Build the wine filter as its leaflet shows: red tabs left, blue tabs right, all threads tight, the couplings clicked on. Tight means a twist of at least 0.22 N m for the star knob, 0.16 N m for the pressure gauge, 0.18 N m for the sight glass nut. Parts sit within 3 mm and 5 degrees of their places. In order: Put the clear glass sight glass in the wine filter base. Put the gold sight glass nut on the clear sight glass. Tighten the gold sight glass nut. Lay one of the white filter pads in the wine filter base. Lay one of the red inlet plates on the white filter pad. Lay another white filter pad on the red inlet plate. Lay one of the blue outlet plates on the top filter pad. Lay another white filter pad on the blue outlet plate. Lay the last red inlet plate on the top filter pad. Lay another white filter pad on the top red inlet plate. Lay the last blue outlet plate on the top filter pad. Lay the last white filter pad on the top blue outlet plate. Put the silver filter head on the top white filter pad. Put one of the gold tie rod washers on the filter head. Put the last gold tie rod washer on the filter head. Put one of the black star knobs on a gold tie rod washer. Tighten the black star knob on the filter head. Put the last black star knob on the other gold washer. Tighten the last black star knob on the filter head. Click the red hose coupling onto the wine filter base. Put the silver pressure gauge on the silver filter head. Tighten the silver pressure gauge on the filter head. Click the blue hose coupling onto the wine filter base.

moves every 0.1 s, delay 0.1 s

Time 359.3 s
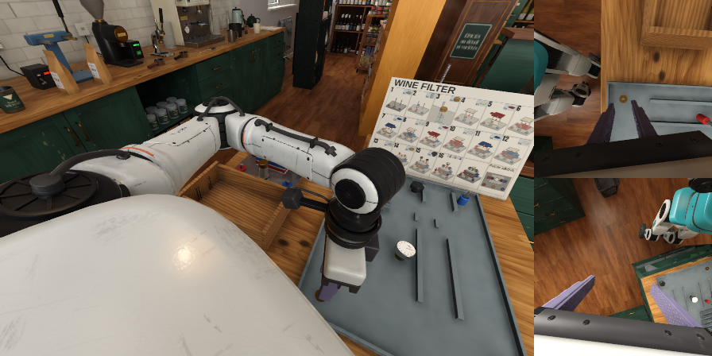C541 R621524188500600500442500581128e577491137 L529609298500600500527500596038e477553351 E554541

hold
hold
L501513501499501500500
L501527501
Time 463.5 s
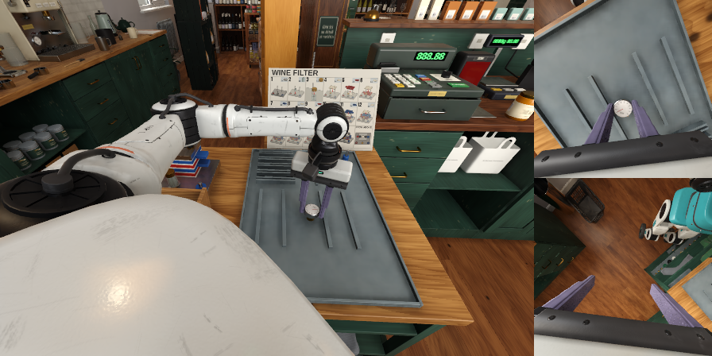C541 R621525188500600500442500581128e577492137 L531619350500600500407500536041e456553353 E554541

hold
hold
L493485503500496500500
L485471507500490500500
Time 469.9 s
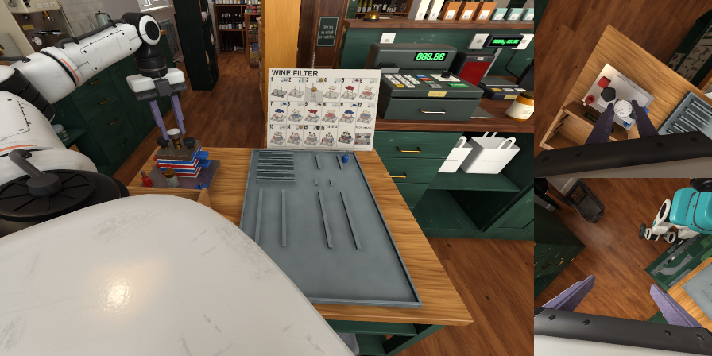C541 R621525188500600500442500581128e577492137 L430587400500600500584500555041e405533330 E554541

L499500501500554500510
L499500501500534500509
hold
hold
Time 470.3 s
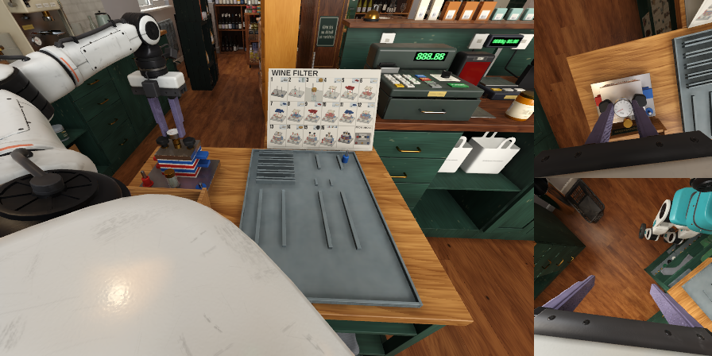C541 R621525188500600500442500581128e577492137 L430587400500600500599500484041e405532330 E554541

L500500500500500500500
hold
hold
hold
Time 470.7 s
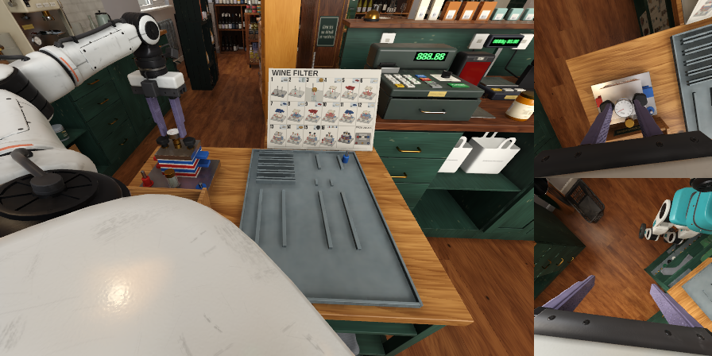C542 R621525188500600500442500581128e577492137 L430587400500600500598500483050e405532330 E554541

hold
L500500500500477500500
L500500500500454500500
L500500500500445500500e500502500
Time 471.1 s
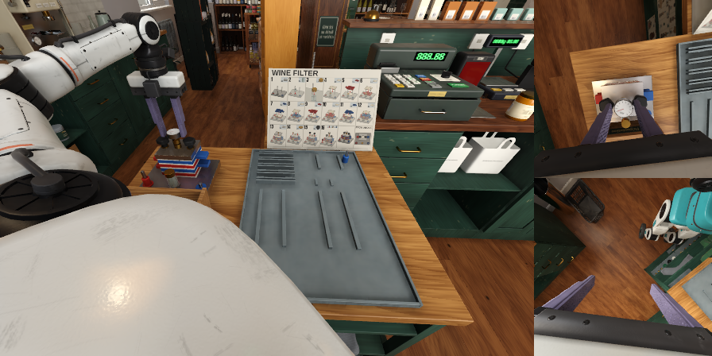C541 R621525188500600500442500581128e577492137 L430587400500600500600500506050e405532330 E554541

L500500500500445500500
L500500500500445500500
L500500500500445500500
L500500500500445500500
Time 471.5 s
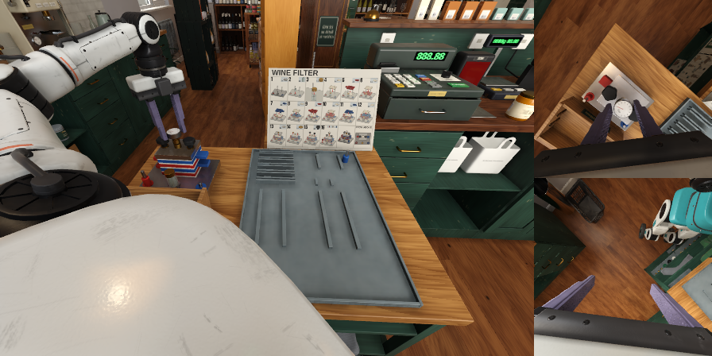C542 R621525188500600500442500581128e577492137 L430587400500600500563500578050e405532330 E554541

L500500500500445500500
L500500500500445500500e500502500
L500500500500445500500
L500500500500445500500
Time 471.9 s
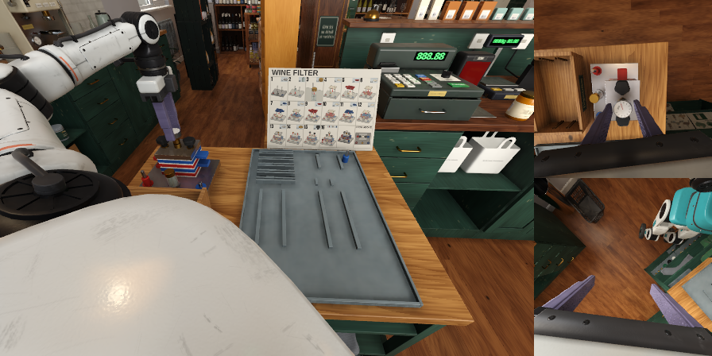C541 R621525188500600500442500581128e577492137 L430587400500600500485500599050e405532330 E554541

L500500499500445500500
L500500499500445500500
L500500500500445500500
L500500500500445500500
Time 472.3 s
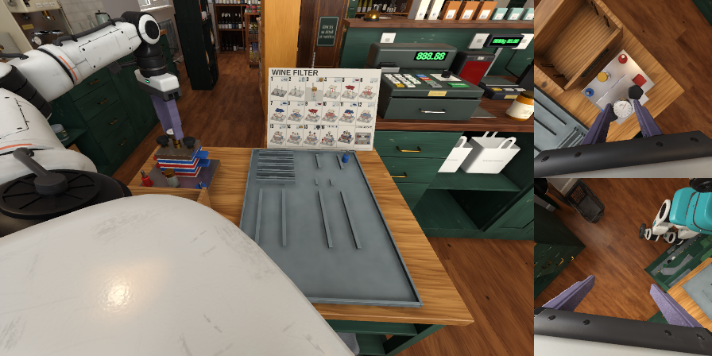C541 R621524188500600500442500581128e577492137 L430587400499600500417499556050e405532330 E554541

L501500500500445499500e500504501
L500500500500445499500
L500500500500445500500
L500500500500445500500
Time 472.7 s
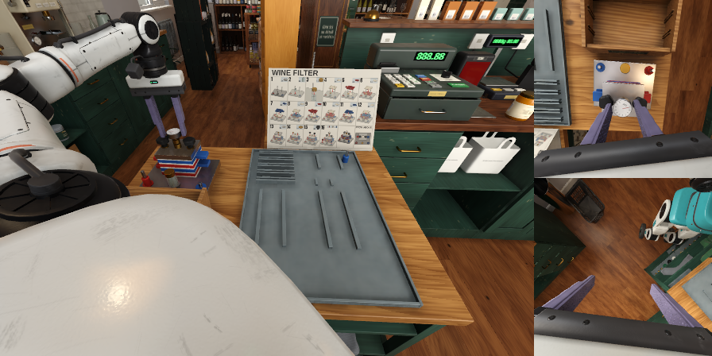C541 R621525188500600500442500581128e577492137 L430587400500600500403500477050e405533330 E554541

L500500500500445500500
L500500500500445500500
L500500500500445500500
L500500500500445499500
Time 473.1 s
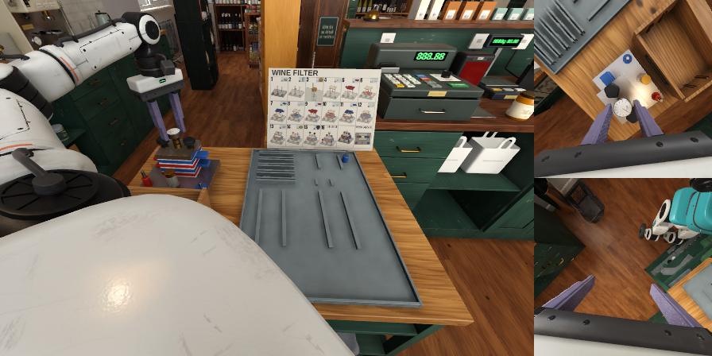C541 R621525188500600500442500581128e577492137 L430587400500600500451500413050e405532330 E554541

L500500500500445499500
L500500500500445500500e500502500
L500500500500445500500
L500500500500445500500
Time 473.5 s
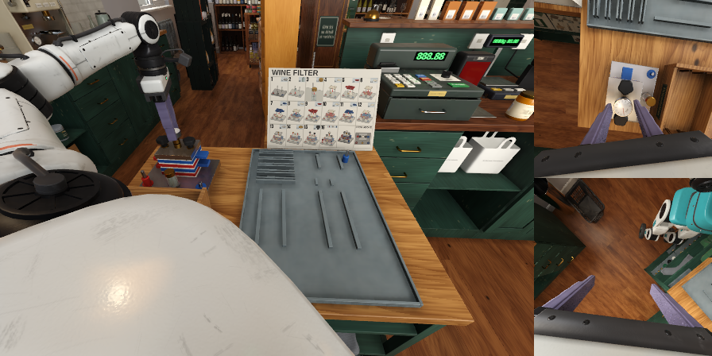C541 R621524188500600500442500581128e577492137 L430587400500600500532500405050e405532330 E554541

L500500500500448500460
L500500500500468500460
L500500500500489500460
hold
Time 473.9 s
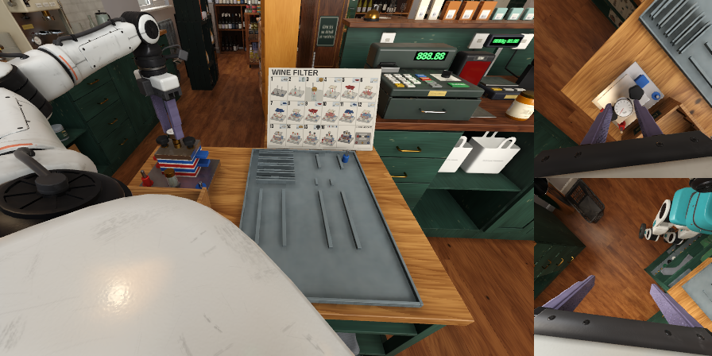C541 R621524188500600500442500581128e577492137 L430587400500600500579500439050e405532330 E554541

hold
L499500501501500500460
hold
hold
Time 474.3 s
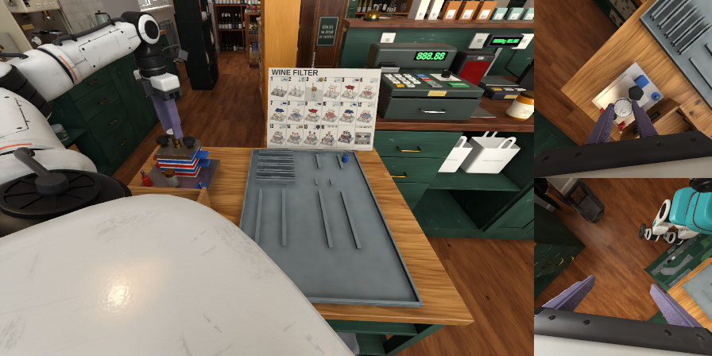C541 R621524188500600500442500581128e577492137 L430587400500600500580500439040e405531330 E554541

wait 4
L499500501500523500500
L499500501500546500500
L500500501500555500500
L500500501500555500500e500503500
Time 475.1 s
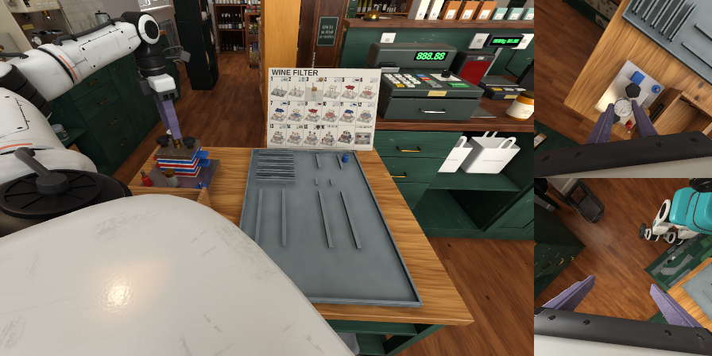C541 R621524188500600500442500581128e577492137 L430587400500600500556500417040e405531330 E554541

L500500500500556500500
L500500500500556500500
L500500500500555500500
L500500500500555500500
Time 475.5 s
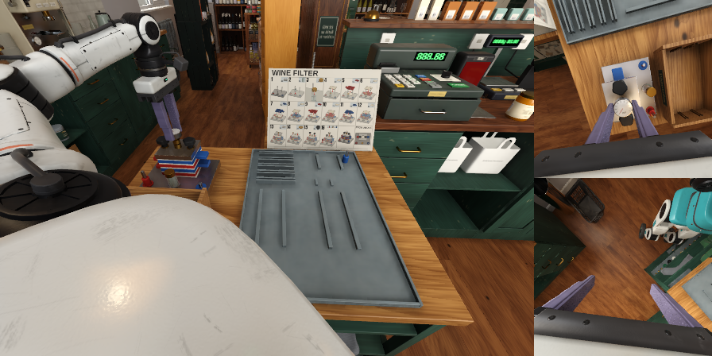C542 R621525188500600500442500581128e577492137 L430587400500600500476500403040e405532330 E554541

L500500500500555500500
L500500500500555500500
L499500500500555500500e500502500
L499500500500555500500
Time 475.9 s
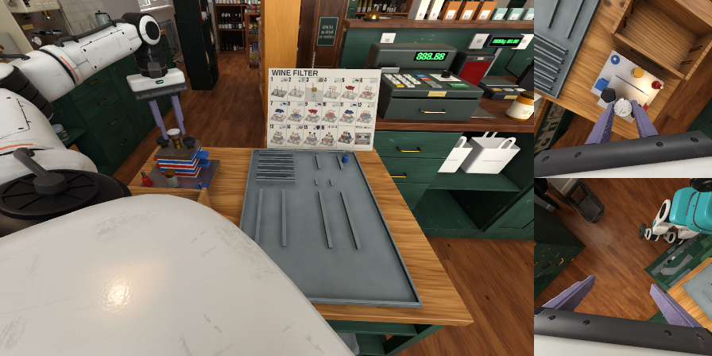C542 R621525188500600500442500581128e577492137 L430587400500600500412500452040e405532330 E554541

L499500500500555500500
L499500500500555500500
L499500500500555500500
L499500500500555500500
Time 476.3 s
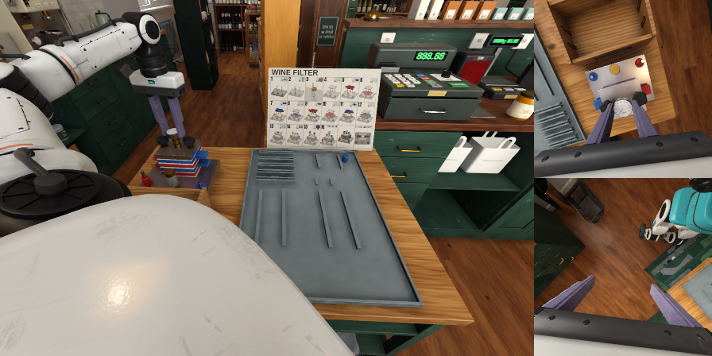C541 R621524188500600500442500581128e577492137 L430587400500600500405500532040e405532330 E554541

L499500500500555500500e499504499
L499500500500555500500
L499500500500556500500
L498500500500555500500
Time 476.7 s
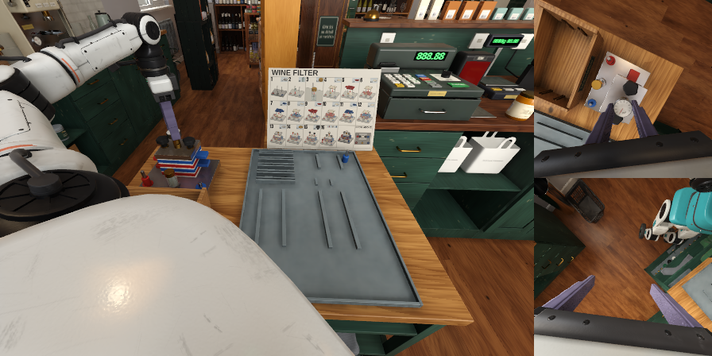C542 R621525188500600500442500581128e577492137 L431587400500600500460500591040e405533330 E554541

L498500500500555500500
L498500500500555500500
L498500500500555500500
L498500501500555500500
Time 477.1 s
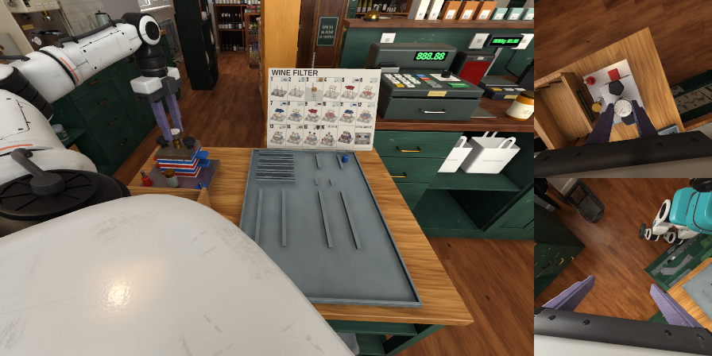C541 R621525188500600500442500581128e577492137 L430587400500600500541500591040e405532330 E554541

L498500501500555500500
L499500501500555500500
L499500501500555500500e500503500
L499500501500551500510
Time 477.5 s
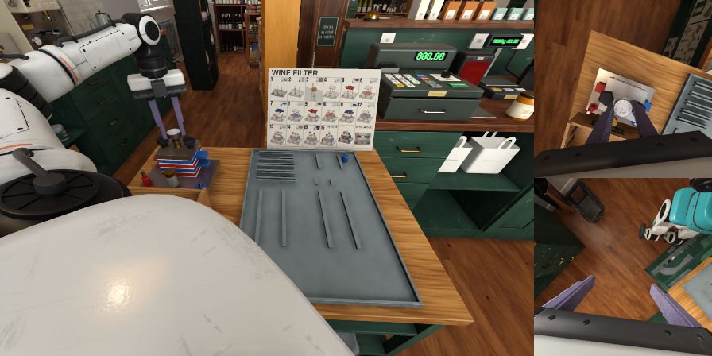C541 R621525188500600500442500581128e577492137 L430587400500600500595500532040e405532330 E554541

L499500501500532500500
L499500501500512500500
hold
hold
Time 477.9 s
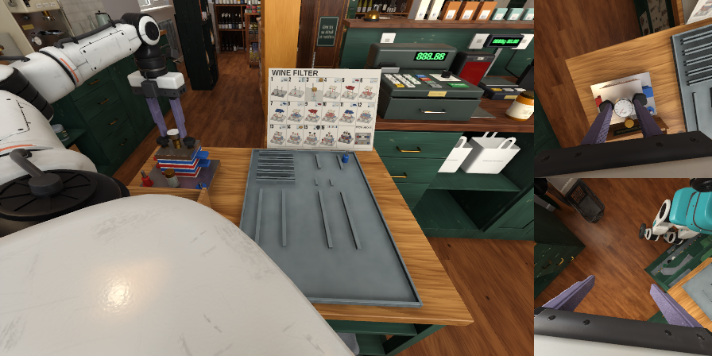C541 R621525188500600500442500581128e577492137 L430587400500600500598500483050e405533330 E554541

hold
hold
hold
L500500500500477500500
L500500500500454500500
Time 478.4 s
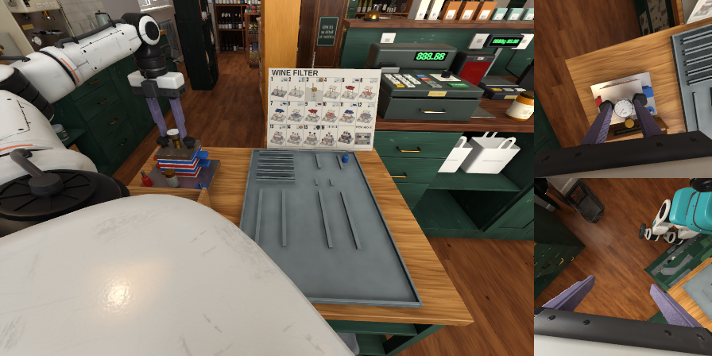C542 R621525188500600500442500581128e577492137 L430587400500600500599500487050e405533330 E554541

L500500500501445500500
L500500500500445500500
L500500500500445500500
L500500500500445500500e500502500
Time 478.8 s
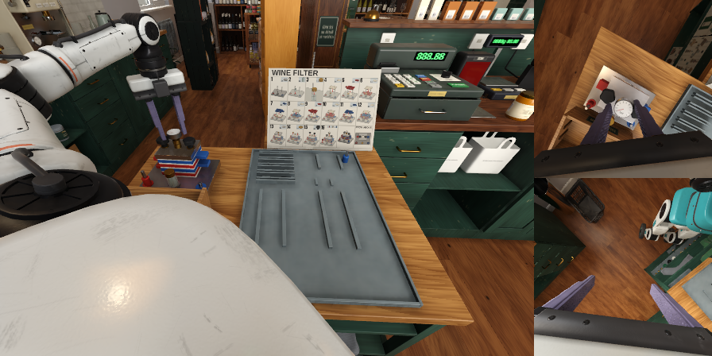C541 R621525188500600500442500581128e577492137 L430587400500600500578500563050e405532330 E554541

L500500500500445500500
L500500500500444500500
L500500500500444500500
L500500500500445500500
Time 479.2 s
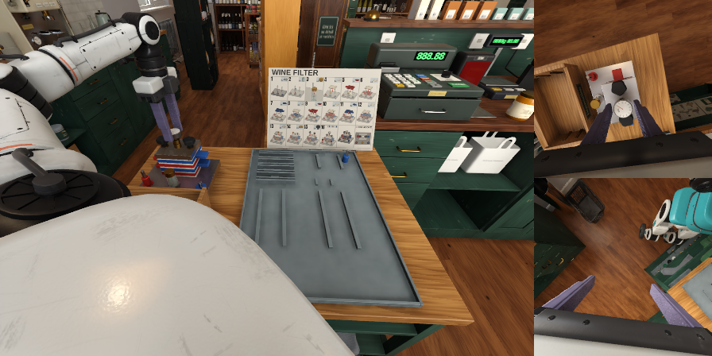C542 R621524188500600500442500581128e577492137 L430587400500600500505500600050e405532330 E554541

L500500500500445500500
L500500500500445500500e500502500
L500500500500445500500
L500500500500445500500
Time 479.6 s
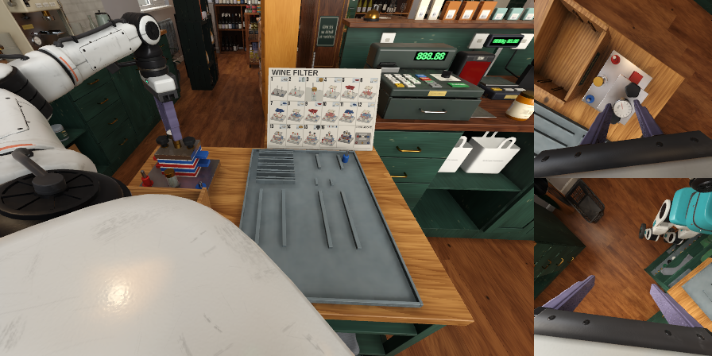C541 R621525188500600500442500581128e577492137 L430587400500600500430499572050e405532330 E554541

L500500500500445500500
L500500500500445499500
L500500500500445499500
L500500500500445500500e500503500
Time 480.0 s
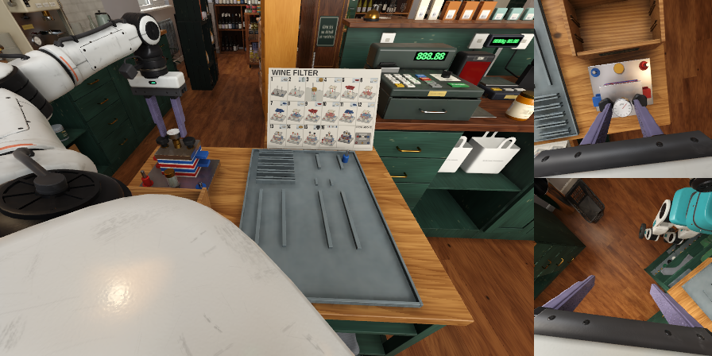C541 R621525188500600500442500581128e577492137 L430587400500600500400500497050e405532330 E554541

L500500500500445500500
L501500500500445500500
L500500500500445500500
L500500500500445500500
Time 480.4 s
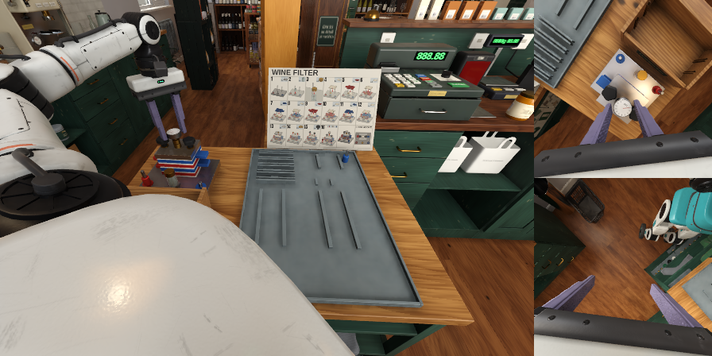C542 R621524188500600500442500581128e577492137 L430587400500600500435500424050e405532330 E554541

L500500500500445500500
L500500500500445499500
L500500500501445499500
L500500500501445500500e499502500
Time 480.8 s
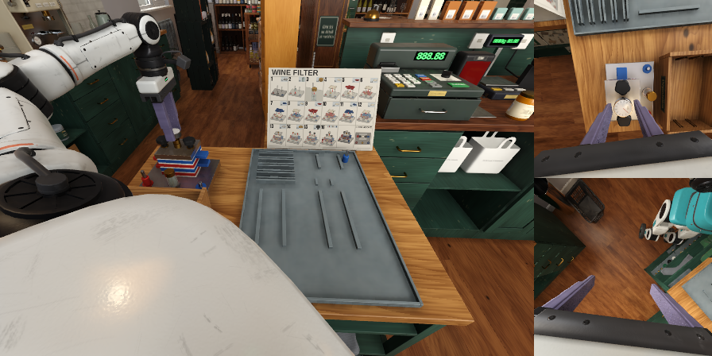C542 R621524188500600500442500581128e577492137 L430587400500600500512500401050e405532330 E554541

L500500500500445500500
L500500500500449500460
L500500500500468500460
L500500500500489500460
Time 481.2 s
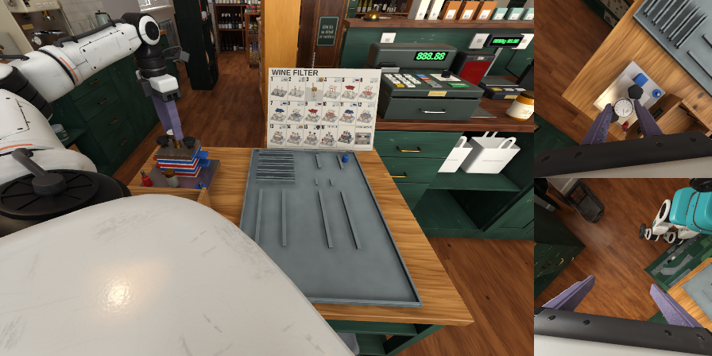C542 R621525188500600500442500581128e577492137 L430587400500600500577500436050e405532330 E554541

L500500500
L499500500500500500460
hold
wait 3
L499500501500523500500
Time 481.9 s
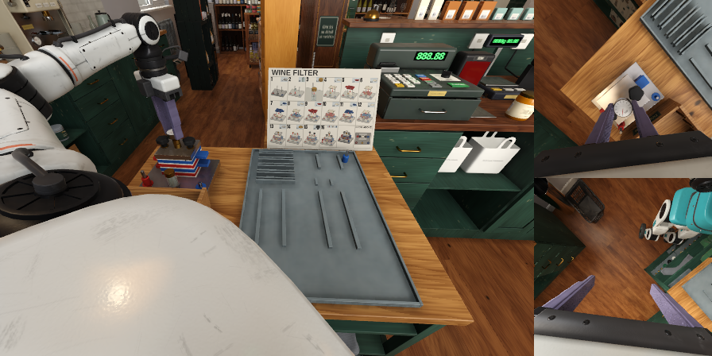C541 R621525188500600500442500581128e577492137 L430587400500600500580500440041e405532330 E554541

L499500501500546500500
L499500500500555500500
L499500500500555500500
L499500500500556500500
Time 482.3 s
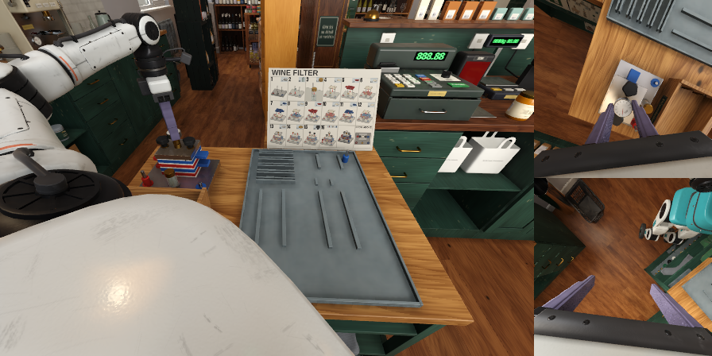C541 R621525188500600500442500581128e577492137 L430587400500600500538500407041e405532330 E554541

L499500500500555500500e500502500
L499500500500555500500
L500500500500555500500
L499500500500555500500
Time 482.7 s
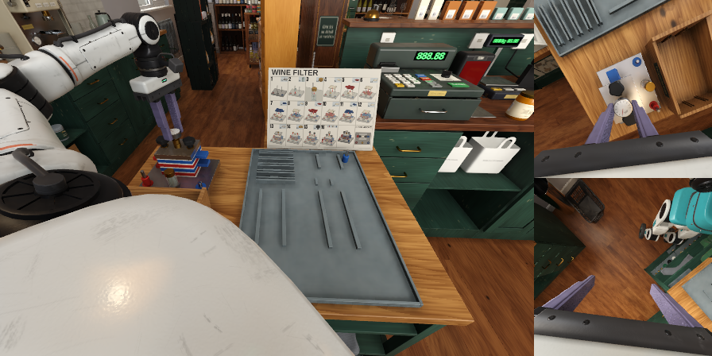C542 R621525188500600500442500581128e577492137 L430587400500600500457500410041e405532330 E554541

L499500500500555500500
L499500500500555500500
L499500500500555500500
L499500500500556500500e500504501
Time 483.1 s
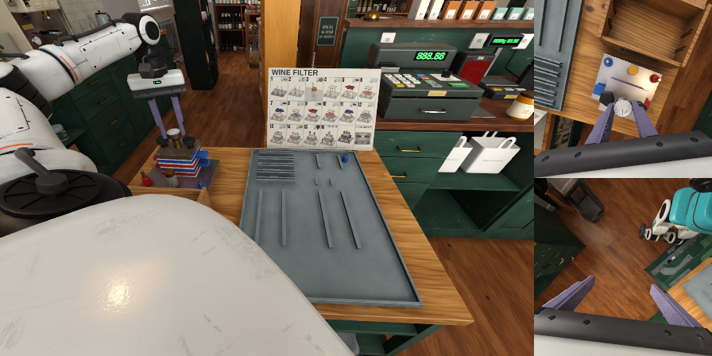C541 R621525188500600500442500581128e577492137 L430587400500600500404500471041e405532330 E554541

L499500500500556500500
L499500500500555500500
L499500500500555500500
L499500500500555500500
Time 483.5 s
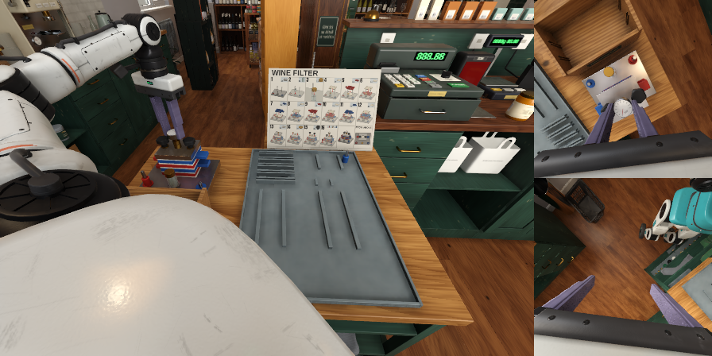C541 R621525188500600500442500581128e577492137 L430588400500600500414500551041e405533330 E554541

L499500500500555500500
L499500500500555500500
L499500500500555500500
L499500500500555500500
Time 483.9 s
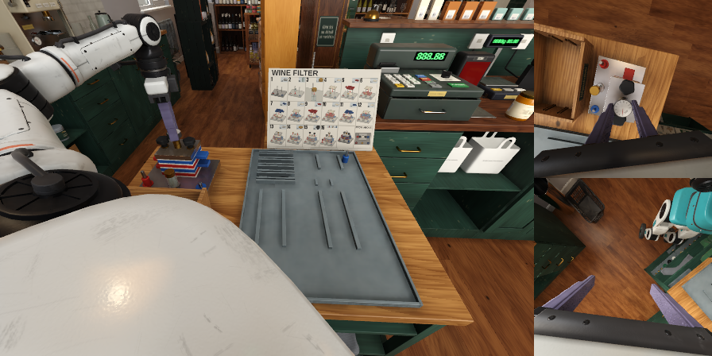C541 R621525188500600500442500581128e577492137 L430588400500600500480500598041e405532330 E554541

L499500500500555500500e500502500
L499500500500555500500
L499500500500555500500
L499500500500555500500
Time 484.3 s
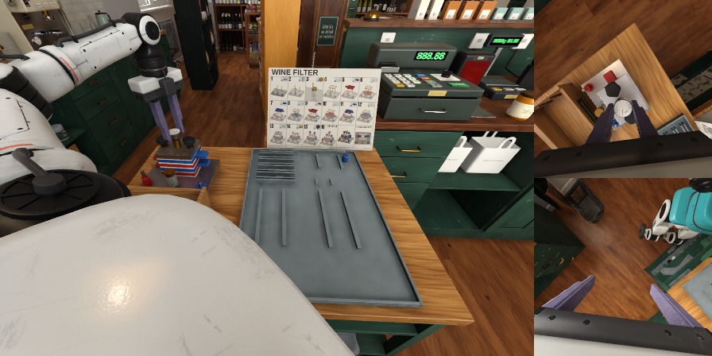C541 R621524188500600500442500581128e577492137 L430587400500600500558500581041e405532330 E554541

L499500501500555500500
L499500501500555500500
L499500501500552500510
L499500501500533500500
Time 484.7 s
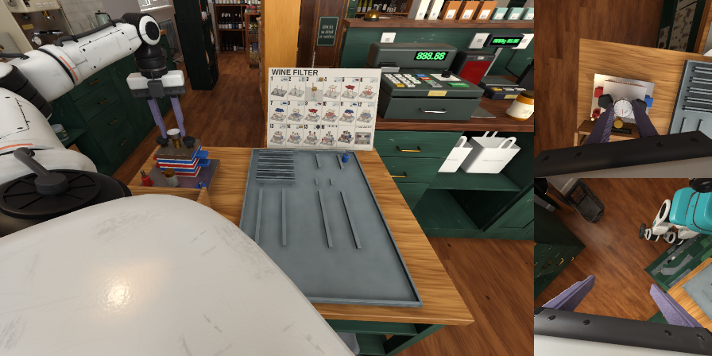C541 R621524188500600500442500581128e577492137 L430587400500600500599500512041e405532330 E554541

hold
hold
L500500500500500500500
hold
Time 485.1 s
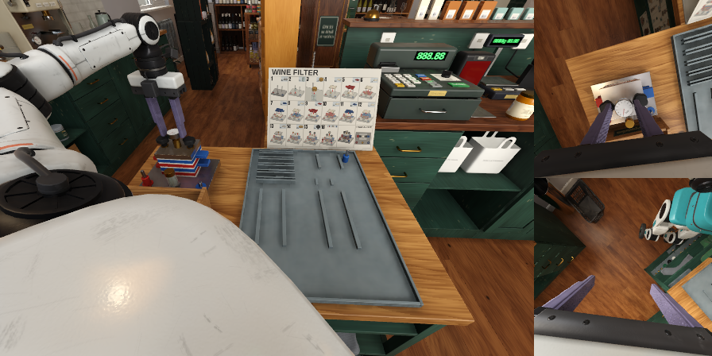C542 R621524188500600500442500581128e577492137 L430587400500600500599500483051e405531330 E554541

hold
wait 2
L501500500500477500500e500502500
L501500500500453500500
L500500500500445500500
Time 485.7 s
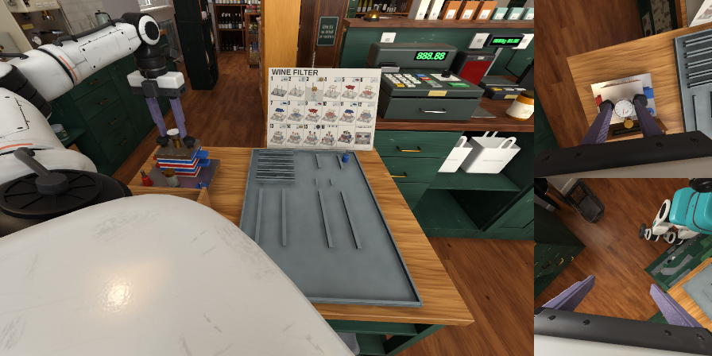C541 R621524188500600500442500581128e577492137 L430587400500600500600500496051e405532330 E554541

L500500500500445500500
L500500500500445500500e500501500
L500500500500445500500
L500500500500445500500
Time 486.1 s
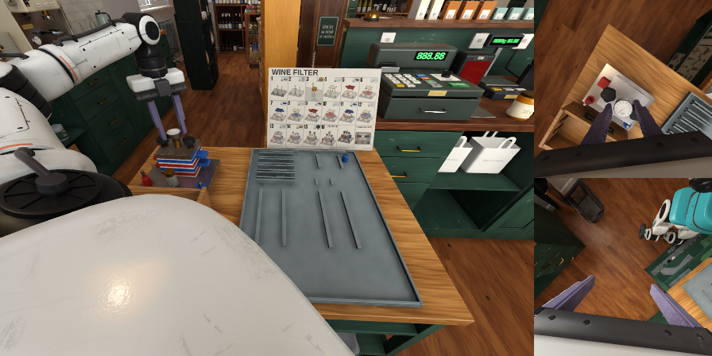C541 R621524188500600500442500581128e577492137 L430587400500600500570500571051e405532330 E554541

L500500500500444500500
L500500500500444500500
L500500500500445500500e500504501
L500500500500445500500
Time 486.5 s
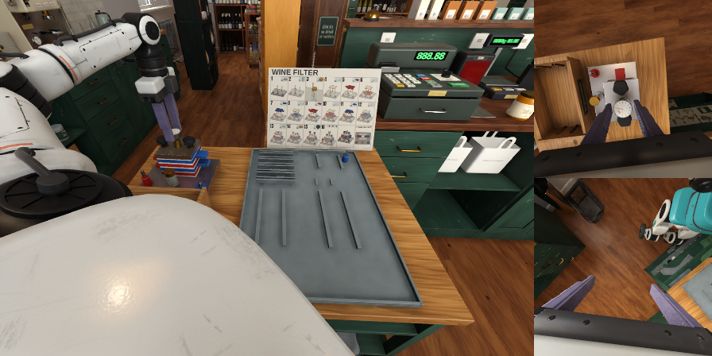C541 R621524188500600500442500581128e577492137 L430587400500600500494500600051e405531330 E554541

L500500500500445500500
L500500499500445500500
L500500500500445500500
L500500500500445500500
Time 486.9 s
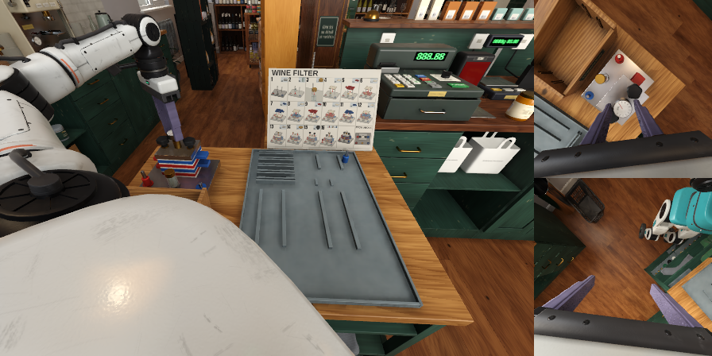C542 R621525188500600500442500581128e577492137 L430588400500600500423500563051e405533330 E554541

L500500500500448500460
L500500500500467500460
L500500500500489500460
L499500500500499500460
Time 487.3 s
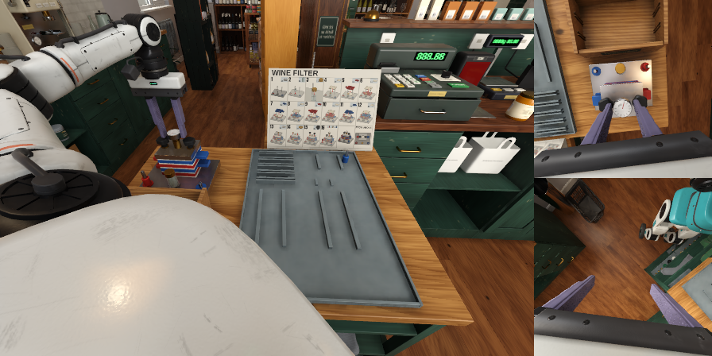C542 R621525188500600500442500581128e577492137 L430588400500600500400500499041e405532330 E554541

hold
hold
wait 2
L499500500500521500500
L499500500500542500500
